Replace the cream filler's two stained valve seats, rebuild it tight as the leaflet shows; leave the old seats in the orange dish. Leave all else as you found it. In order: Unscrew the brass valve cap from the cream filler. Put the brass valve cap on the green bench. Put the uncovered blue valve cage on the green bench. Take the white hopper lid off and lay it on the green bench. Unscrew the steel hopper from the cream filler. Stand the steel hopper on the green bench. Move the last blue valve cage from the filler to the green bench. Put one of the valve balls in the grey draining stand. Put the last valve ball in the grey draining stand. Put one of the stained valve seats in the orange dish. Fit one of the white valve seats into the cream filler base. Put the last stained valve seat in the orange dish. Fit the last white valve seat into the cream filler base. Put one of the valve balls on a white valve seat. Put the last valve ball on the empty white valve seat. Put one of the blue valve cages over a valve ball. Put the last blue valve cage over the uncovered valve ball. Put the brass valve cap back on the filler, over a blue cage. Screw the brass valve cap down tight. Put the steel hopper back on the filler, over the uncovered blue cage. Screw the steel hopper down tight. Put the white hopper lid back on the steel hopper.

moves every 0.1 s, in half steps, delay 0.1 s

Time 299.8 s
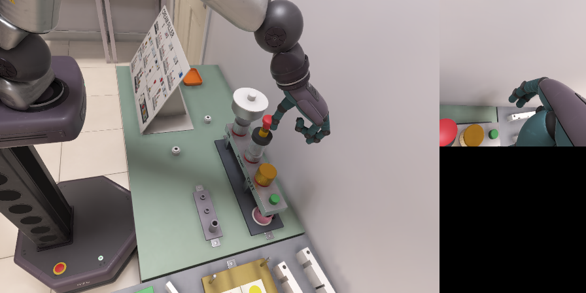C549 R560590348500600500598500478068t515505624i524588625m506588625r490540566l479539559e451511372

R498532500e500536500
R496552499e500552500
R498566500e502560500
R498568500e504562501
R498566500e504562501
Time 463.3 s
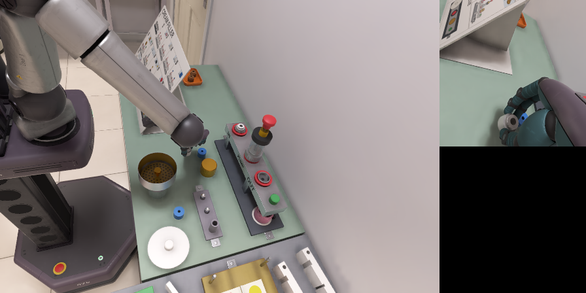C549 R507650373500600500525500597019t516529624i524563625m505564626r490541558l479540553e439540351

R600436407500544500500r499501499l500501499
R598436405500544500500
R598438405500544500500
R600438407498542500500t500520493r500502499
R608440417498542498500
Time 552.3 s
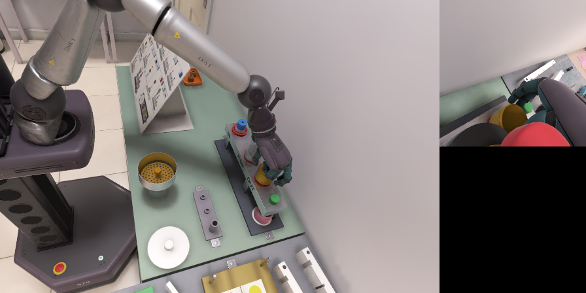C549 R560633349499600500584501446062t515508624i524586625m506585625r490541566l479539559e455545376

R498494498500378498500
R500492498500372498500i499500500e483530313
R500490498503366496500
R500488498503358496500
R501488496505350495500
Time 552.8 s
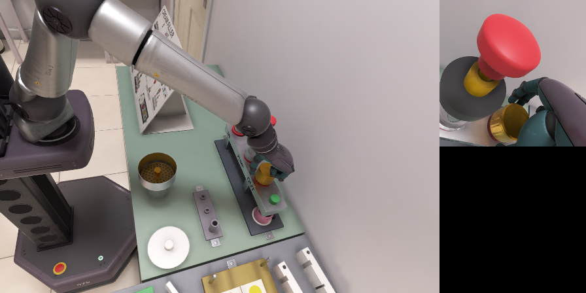C549 R560633349497600499597503525062t515508624i523586625m506585625r490541566l479539559e453550344

R501490496505344497500
R499494496505346497500
R497496495504360499500
R494500497504380499500t500508500i500493500m500493500
R493500497504416501500t500513500i500488500m500488500
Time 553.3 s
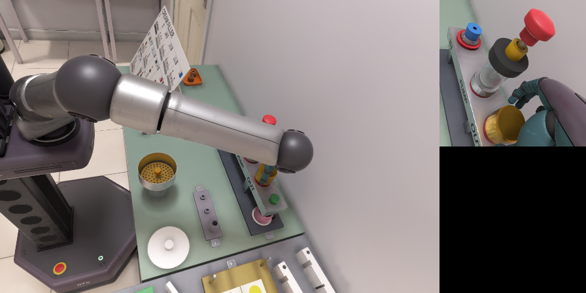C549 R561632349500600499534501594062t515508624i523586625m506585625r490541566l479539559e469574331

R494502499502458500500i500488500m500488500
R494500501500516502500t500502500i500496500m500496500
R496500501500568502500t501507499m500499499r500500499l500500499
R496500501500610502500t502519497i499493499m500494498r500500497l500500498
R496500501500636500500t503529493i499489498m499489496l501500497
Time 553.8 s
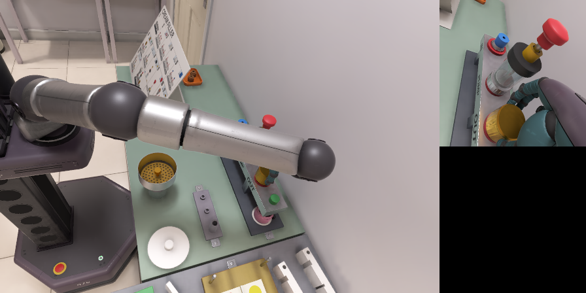C549 R560632349500600500527500596047t514515624i524577625m507577625r490541566l479539559e467572330

R495500503500650500500t503527494i499488498r500500497
R495500503500656498500t503530493i499485497m499485496r499500497l501501497
R495500503500650498500
R495500503501644496500t505530492r500500497l500500498
R496500501501634496500m500487497r500501497l500500498
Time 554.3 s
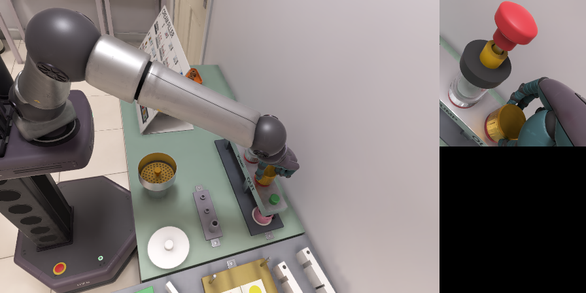C549 R560632349498600499594502534044t512517624i524576625m506576625r490541561l479540555e453549346

R496500501501630496500
R497498504500624498500t507530493r500501497l500501498
R499498504498618498500
R499498504498606498500t504521496i499489499m500490498
R499496504496578497500t500506499i500497499m500497499r500500501l500500501
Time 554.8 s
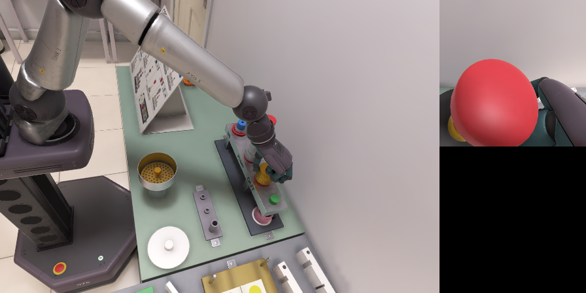C549 R560632348499600501589502454044t514517624i524576625m506576625r490542557l479540552e455545377

R501498504496540497500t499499500i500501500m500501500
R500500502498484500500t500497500i500503500m500503500l500499501
R500500502500434500500t501494500i500505500m500505500r500500501
R498500500500402500500t503490500i500510500m500509500r500498503l501499502
R498496498500386498500t502493500i500506500r500498503l501499504
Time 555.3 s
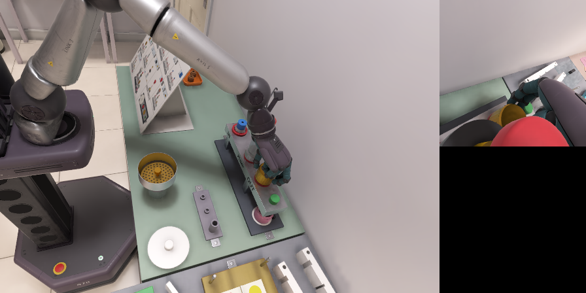C549 R560633349499600501586501448053t513512624i524581625m506581625r490541559l478540553e455545375

R498494500500378498500t501497500m501504500r500498503
R500492500500372498500t501500500m501500500r500500502l500500502
R500490500501366496500r500500502l500500502
R500490498503356496500r500500502
R501490496505350495500t500501500r500500502l500500502
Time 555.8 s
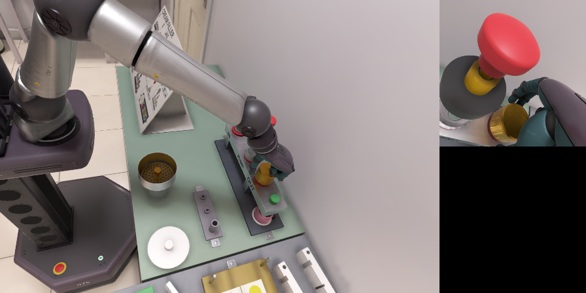C549 R560633349497600498596503527064t515507624i524586625m506586625r490540563l479539558e453550344

R501490496505344497500r500500502
R499494496505346497500
R497496495504360499500r500501501
R494500497504384501500t500509500i500491500m500492500
R494502499502420500500t500513500i500487500m500488500
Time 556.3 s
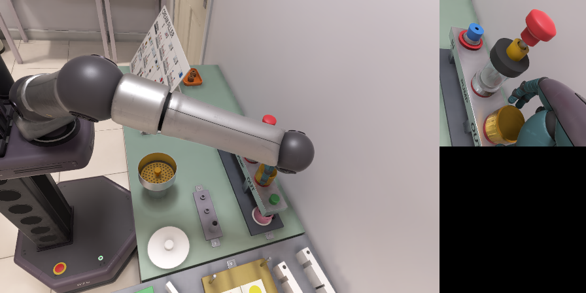C549 R560632349501600499532501595063t515508624i524586625m507586625r490540566l479539559e469574331

R494502501502452502500t500512500i500488500m500488500
Rt500502500i499500500m500496500
Rt501510499i499495500m500498499r500500499l500501499
Rt502521496i499490498m499493497r500500497l501500497
Rt503528493i499486497m499489496l501501497
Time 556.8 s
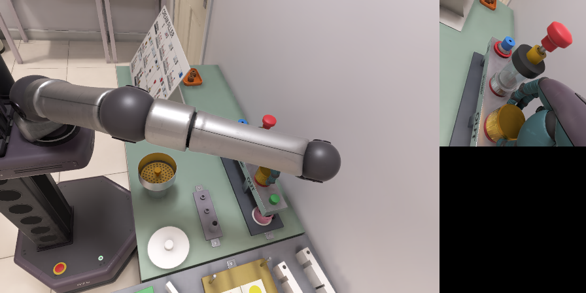C549 R560632349500600500505500600046t515516624i523578626m506577625r490540565l478539559e476581334

R496500501r500500497
Rt503528493i499483497m500486496r500500497l501500498
R496498501500510500500l500500498
R498498502500544500500r499500497l500500498
R498498502500582500500r499500497l500500498
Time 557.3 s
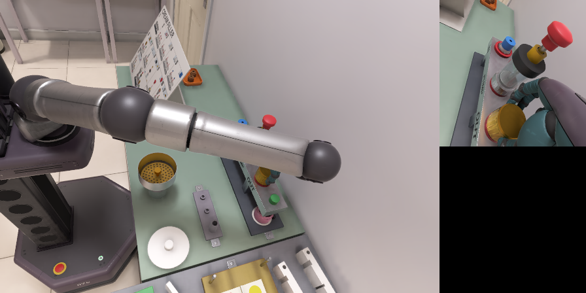C549 R560632349500600500510500600044t514517624i525577625m506576625r490540560l479540554e474579333

R496498501500618498500e393382475
R496498501500640498500t504529493r500501498l500501498
R495500503500652498500
R495500503500654498500
R495500503500648498500m500487497r500501499l500501499
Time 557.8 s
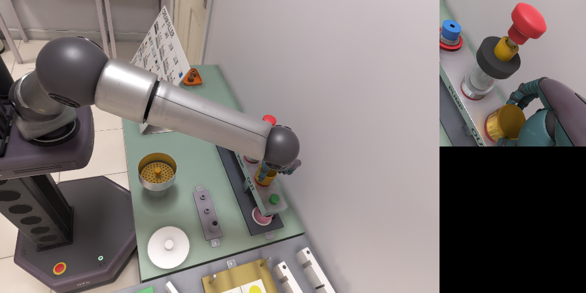C549 R560632349499600500582501557044t514517624i525576625m506575625r490541558l478541552e455556336

R496500501498640498500
R498500502498632498500
R498500502498626498500t506529492r500501499
R498500502500622498500
R498498502498616498500
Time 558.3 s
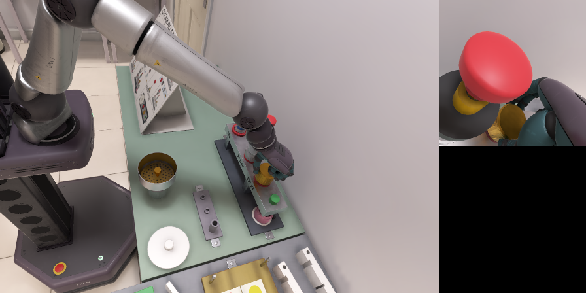C549 R560632348499600501596501473044t514517624i525576625m506576625r490542556l478541551e453544366

R499498504498602498500t504520496i498490498m500491498
R499498504496574499500t500505500i499497500m500498500
R499498504496534499500t499498500i500501500m500502500
R500500502498478502500t499497500i501503500m500504500
R500500502500430502500t501493500i500506500m500506500r500499501l500500501
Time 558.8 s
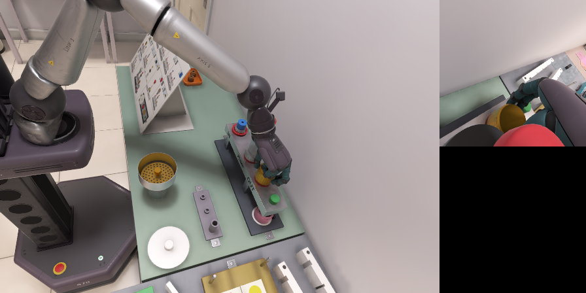C549 R560632349500600500577500436049t513515624i525579625m506578625r490542556l478541551e457546382

R498500500500398502500t501490500i500510500m500510500r500499504
R498496500500386500500t501494500i499506500l501498505
R500494500498378498500t501498500m500503500r500499507l500499503
R502492500501372496500l501497504e487536314
R502490498501364496500r500499505l501498503
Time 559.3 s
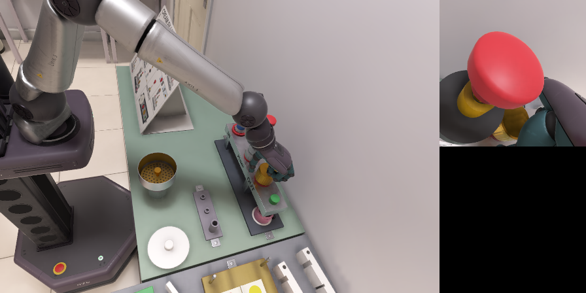C549 R559633349498600499600502502064t514508624i524586625m506587625r490540563l478540555e453546356

R500488498503354496500
R501488496505348497500l500500502
R499490496505342497500
R499494496505348497500
R497498495504362499500l500501501
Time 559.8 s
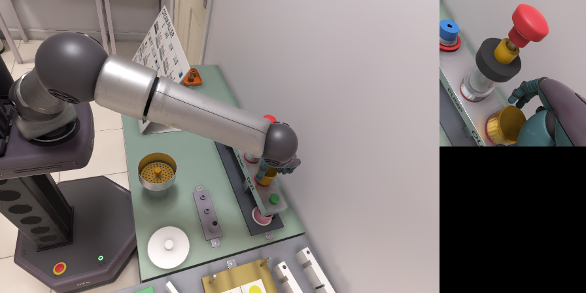C549 R560632349500600498555502584063t515508624i524586625m506586625r490540566l479538559e462565330

R494500497504388501500t500510500i500490500m500491500
R494502499502422500500t500512500i500488500m500488500
R494502499502468502500t500512500i500488500m500488500
R496500501500526500500t500501500i500499500m500495500
R496498501500578502500t501506499i499497499m500498499
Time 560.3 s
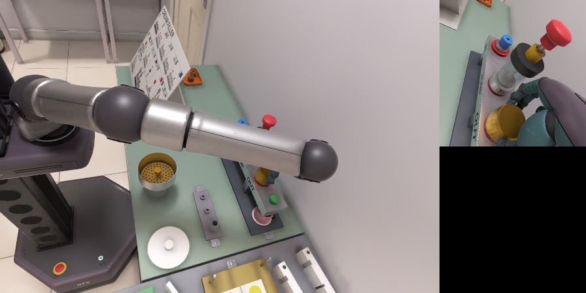C549 R560632349500600500512500599047t514515625i524577626m506576626r490540566l479539559e473579332

R496498501500618500500t502518497i499492499m500493498r500500497l500500498
R496498501500640500500t503529493i498486497m500488496l501500497
R496498501500652498500i498486497
R496500501500654498500t504530493i498484497m500486496r500500497l501501497
R496500501500648498500
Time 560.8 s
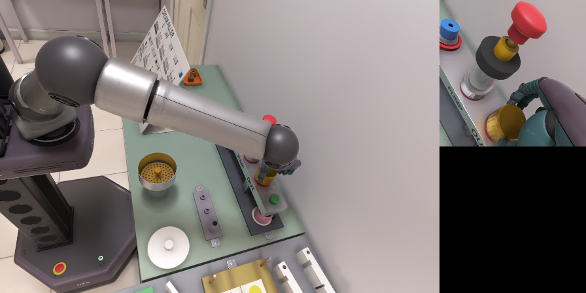C549 R560632349499600499583502556044t513516624i524576625m506575625r490540563l479539556e455556336

R496500501500642498500r500500497l500500498
R496498501501634496500r500500497l500500498
R496498501501628496500
R496498501499622496500t506530492r500501497l500501498
R498498502498616498500
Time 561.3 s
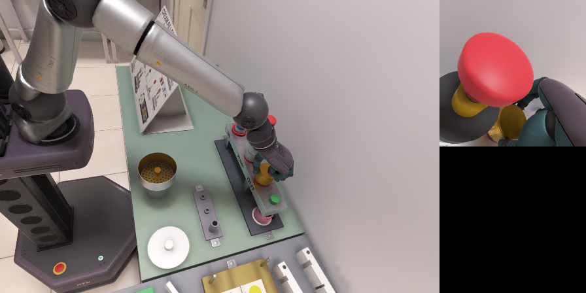C549 R560633348499600501596501472044t513517624i524576625m506575625r491540558l479540553e454544366

R497496504498600498500t504518497i499491499m500491498r500500499
R499496504496572497500t500503500i500498500m500498500r500499501l500499501
R499496504496544499500t499498500i500501500m500502500
Rt499496500i500503500m500503500
Rt501492500i499507500m500507500r500500502l500500501
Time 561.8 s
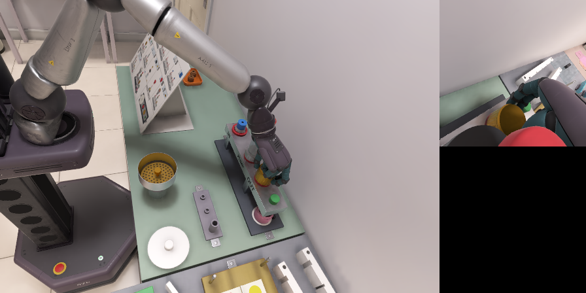C549 R560632349500600500573500432049t512514624i524578626m506578625r491540559l479540553e457547384

Rt502491500i499510500m500509500l501499502
Rt502495500i500506500m500507500r499501504l501499503
Ri500502500m500503500r499501504l501499503
Rt501501500r500500503l500500502
R498500498500486500500r500500502l500500502
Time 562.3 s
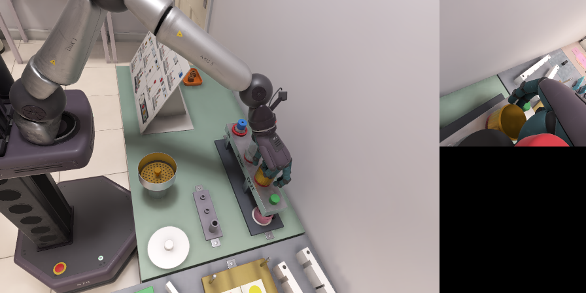C549 R560632349500600500572500431063t514507624i524586626m506586625r490540563l479539557e458547385

R498500498502452500500r500500502
R498502498502418500500l500500502
R496500497502394500500r500500502
R498496498500384498500
R498494500501376496500
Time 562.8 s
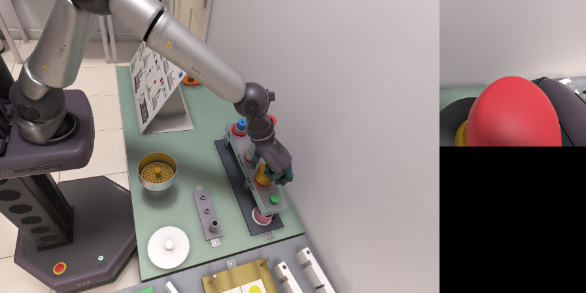C549 R559633349498600500596502471063t515508624i524586626m506586625r490540566l479539559e454544368

R500492500501372496500
R500490498503364496500e501568317
R500488498503356496500
R501488496505348497500
R499490496505344497500
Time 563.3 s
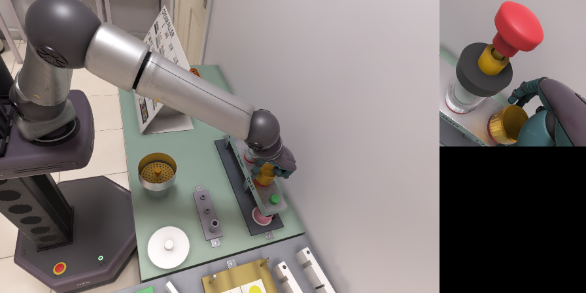C549 R560633349498600498582503557063t515508624i524586626m506586625r490540566l479539559e455556336

R497494495505348497500
R497498495504364499500
R494500497504390501500t500511500i500490500m500489500
R494502499504428501500t500512500i500489500m500488500
R494502501502474502500t500512500i500489500m500488500
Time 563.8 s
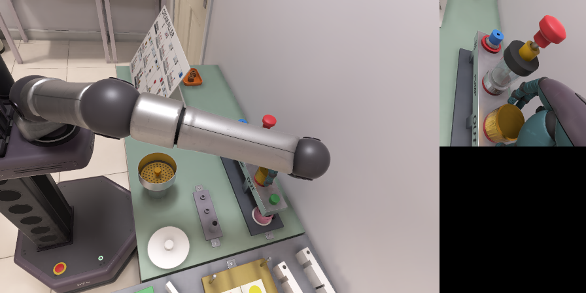C549 R560632349501600500513500599048t515515624i524578626m506578626r490540566l479539559e473579332

R494500501500532500500t500498500i500498500
R496498501500582502500t501508499i499495499m500496499r500500499
R496498499500620500500t502520496i499491498m500492497r500500497l501501498
R496500499500642500500t503531493i499486497m500487495
R496500501500654500500r500500497l501501497
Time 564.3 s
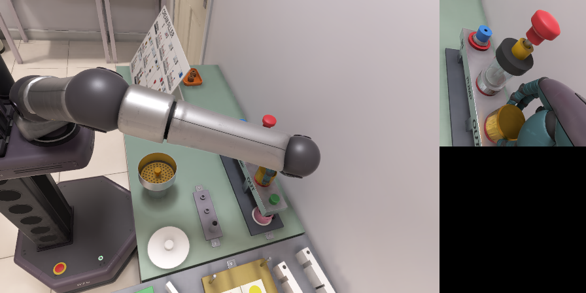C549 R560632349499600499555501583045t514516624i524576625m506575625r490540564l479539558e461566330

R494500501500654498500t504530493i498485497m500486496r500500497
R494500501500648498500r500500497l500500498
R494500501501642496500r500500497l500500498
R496500501501634496500
R496500501501628496500t506530492m499486496r500501497l500501498
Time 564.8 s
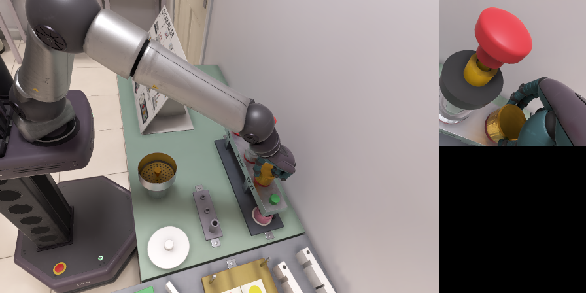C549 R560633348498600500600502502044t513516624i524575625m506575625r490540560l479540554e452546354

R495498503500622498500
R497498504498616498500r500501498l500501498
R497496504498598498500t503517497i499491499m500492498l500500499
R499496504496570497500t499501500i500499500m501499500r500499501l500499501
R499498504498524498500t499498500i500501500m501502500
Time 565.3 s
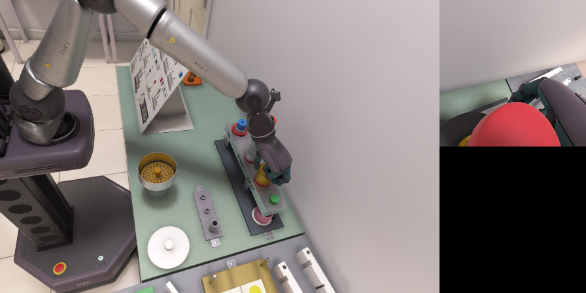C549 R560632348500600501578501437045t514516624i523577625m506576625r491541558l478540553e457546381

R500500502498468500500t499496500i500503500m500503500
R498500502500422500500t501491500i500508500m500508500r500500502l500500502
R498500500500396500500t502492500i500510500m500509500r500500502l500500503
R498496498500384500500t502495500i500506500
R500494498500378498500t501499500m500502500r500500502l500500503
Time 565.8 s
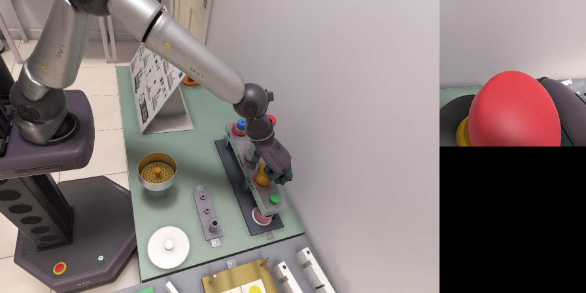C549 R559634349498600500596502473064t514507624i523587626m506586625r491540561l478540556e454544367

R500492498501370496500i500499500r500500502e490542313
R500490498503362496500t500501500e503568315
R500488498503354494500r500500502l501500501
R501488496505348497500r500500502l501500501
R499490496505344497500
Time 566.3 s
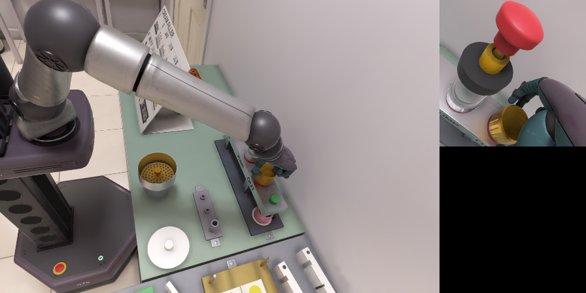C549 R560633349499600498581502559063t515508624i523586626m506586625r491540564l479540558e456556335

R497496495504352499500r500500502l500499501
R495498495504366499500
R494502497504396501500t500513500i500489500m500488500
R494502499502430500500
R494502501502462502500t500512500i500489500m500488500
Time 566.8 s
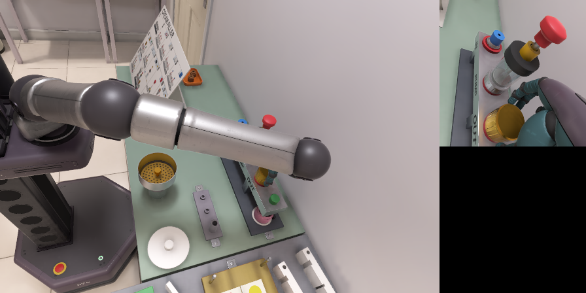C549 R560632349501600500513500599047t515515624i523578626m506577626r491540566l479539560e473579331

R494500501500482502500t500497500i500500499m500498500
Rt501509499i500495499m500496498r499501499l500500499
Rt502520496i499489498m500491497r499500497l501500497
Rt503530493i499485498m500487496r500500497
Rt503528493m500486496r500500497l501501497
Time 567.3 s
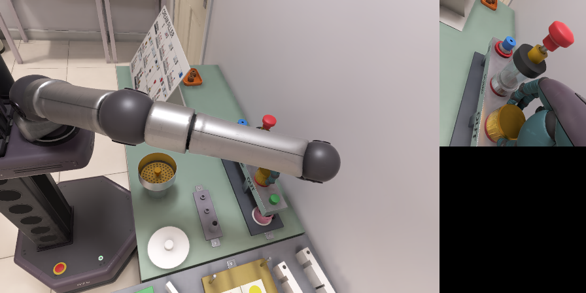C549 R560632349500600500505500600044t515517624i524577625m506576625r490540563l479539557e475581333

Rt503529493i499484497m500485496r500500497l501501497
R496500501500520500500t503528493i498484497
R498498502500554500500r500500497l500500498
R498498502500594500500t503529493r500501497l500500498
R498498502500626500500
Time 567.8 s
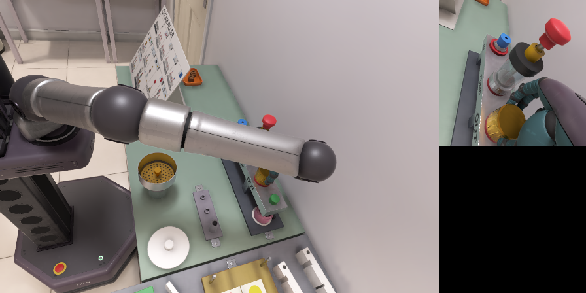C549 R560632349500600500525500597044t515517624i524576625m506575625r490540559l479540554e470575330

R496500501500646500500
R496500501500654500500r500501498l500501498
R496500501500652498500
R496502501500646498500
R496500501498638498500t504529492i498486497r499501499l500501499
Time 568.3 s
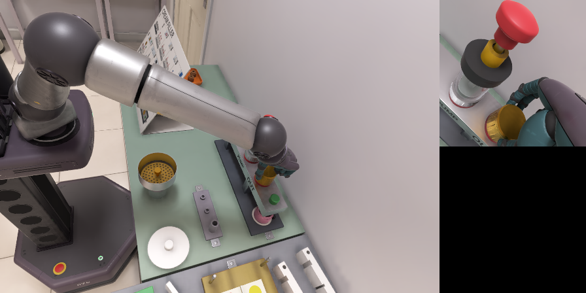C549 R560632349498600500594501535044t513516624i524576625m506575625r490541556l478541551e453551341

R496500501498632498500
R496500501498626498500
R498498502498620498500t505530493r500501500
R498498502498614498500
R499498504498594500500t502515498i499492499m500493498
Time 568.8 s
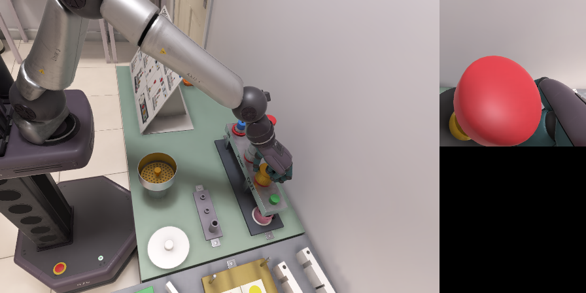C549 R560633348500600501589501455044t514517624i524576625m506575625r490543556l478542551e455544373

R499498504496566499500t499500500i500499500m500500501r500499500
R499498504498518500500t499498500i500502500m500502500
R498500502498462502500t500496500i500504500m500504500
R498500502500418502500t501491500i500510500m500510500r500499502l500499501
R498500500500392502500t502492500i500510500m501510500r500499506l500499503
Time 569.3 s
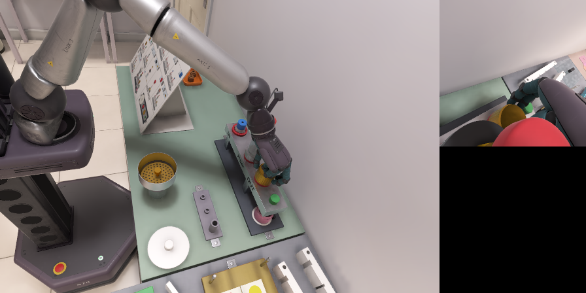C549 R560633349499600501585501447054t513512624i524581625m505580626r490541556l478541551e456545377

R498496500500382498500t501495500i500505500m501507500l501497504
R500494500500374498500t501500500m501501500l501499506
R500492498501370496500r500500502l500500504e490546313
R502490498501362496500r500500502l501500503
R500488498503354494500r500500502l500500502
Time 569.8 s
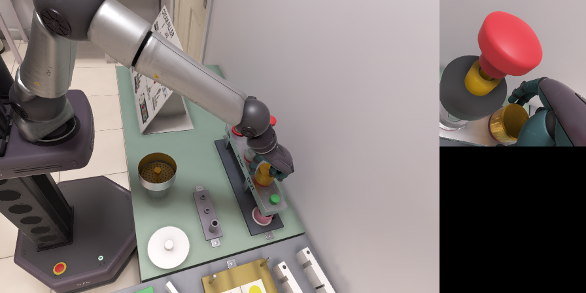C549 R560634349497600499597503525063t515508624i524586625m507586626r490541563l478540557e453549346

R501488496505346495500r500500502
R499490496505342497500r500500502l500500502
R497496493504350499500r500500502
R495500495504366499500t500501500i500499500m500499500
R494502497504398501500t500512500i500488500m500488500
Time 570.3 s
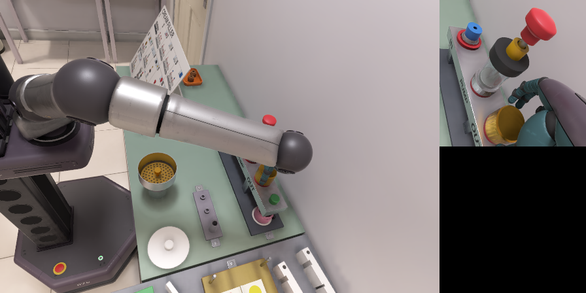C549 R560632349500600499534501594063t515508624i524586625m507586626r490541566l478539560e467572329

R494502499502434500500
R494500501500464502500t500511500i500488500m500487499
Rt500499500i500499500m500499499
Rt501511498i499495499m500495498r500500499l500500499
R496500499t502522496i499490498m499490497r500500497l501500497
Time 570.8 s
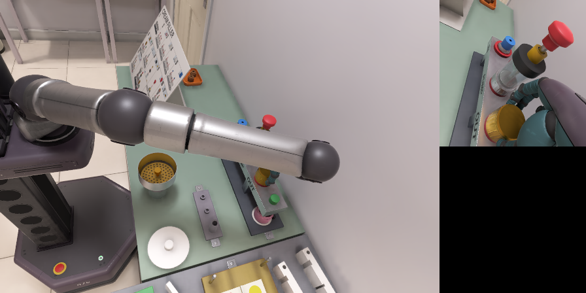C549 R560632349500600500505500600047t514515625i524577626m506577625r490541566l478539560e475581333

Rt503529493i498486497m499486496
Rr500500497
Rt503529493i498484497m500484496r500500497l501500497
R496498501500518500500t505542485i498477494m500477492
R498498502500544500500t506546482i498474493m500475491r500500497
R496498501500576500500t507549480i498473492m500474490r500500497l500500498
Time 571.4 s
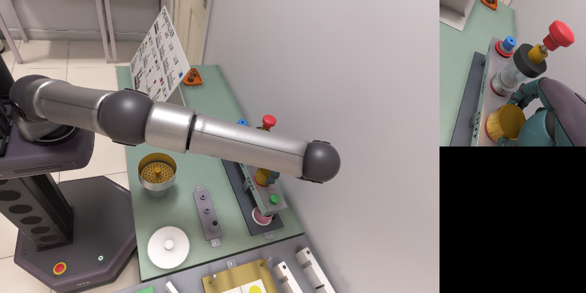C549 R560632349500600500508500600044t514517624i524576625m506576625r490540561l479539555e473579332

R496498501500604500500l500500498
R496498501500614500500i496474493r500501497l500501498
R496498501500612498500
R496498501500598498500
R496498501500584498500r499501499l500501499
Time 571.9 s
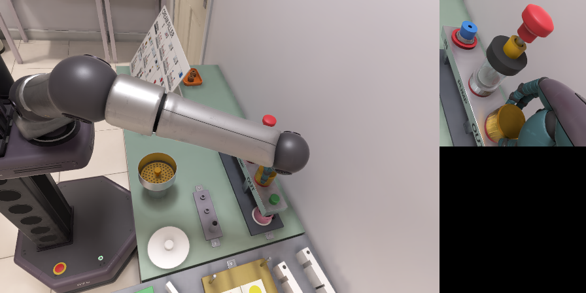C549 R560632349499600499566501575043t513517624i525575625m507575625r490541557l479540552e458561331

R496498501500572498500
R496498501500566498500
R496498501500564498500t510549479r500501499l500501499
R497498504500562498500
R497498504500562500500
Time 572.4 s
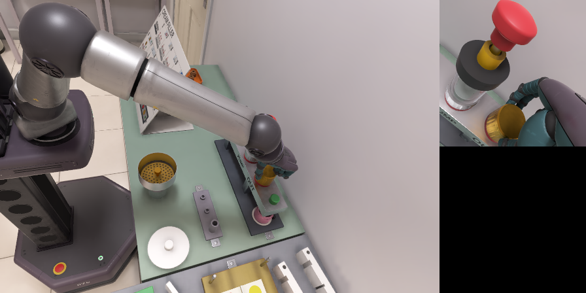C549 R560633348500600500593500537043t513517624i525575625m507576625r490542556l478541551e452550341

R497498504500562500500
R497498504500562500500
R497498504500562498500
R497498504500562498500
R497498504500562498500
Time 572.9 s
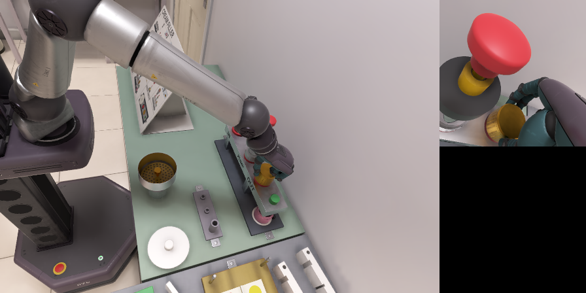C549 R560633348500600500600500498043t511517624i525575625m507576625r490542556l478542551e452545357

R500498502500554500500t513548479i496474492r500501500
R498498502498544500500
R498498500498534500500t517549479m497473490
R498498500500494500500
Rt519549479
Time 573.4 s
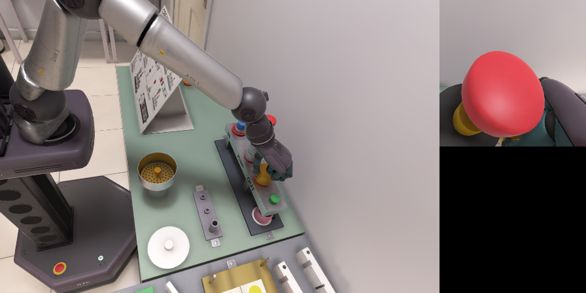C549 R560633349500600500595500469042t508518624i527574625m507576625r490543556l478542551e453544368

hold
hold
Rt516550478i494474492
Rt512535490i496483496m500483495
Rt503509499i499496499m500496499
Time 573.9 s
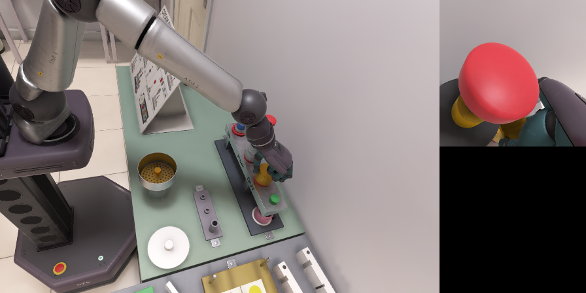C549 R560633349500600500597500478043t513517624i525574625m505575625r490543556l478542551e453544364

R498498500500502500500t499499500i501501500m500501500
Rt499497500i501503500m500503500
R498498500500500500500t500493499i500506500m500506500r500499501l500500501
Rt502484499i499518500m501517499r500497503l500498504
Rt503488500i498514500m501513500r500498506l500499503
